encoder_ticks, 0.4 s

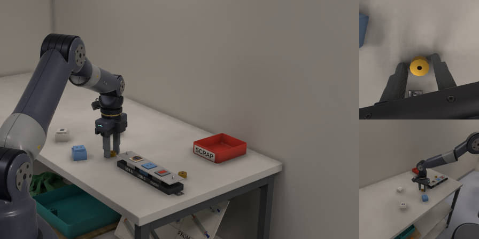R joints -37 61 54 0 66 -77, 538 359 16, 0 0 -100, 91 41 0, 38. Torso joints 465. Base. Camera -328 -1209 772, 55 76 -34, 82 -58 3
1629,2737,2658,2049,2799,1168,38,465,0,0,2048

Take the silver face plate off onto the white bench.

1635,2713,2661,2049,2821,1168,38,465,0,0,2048
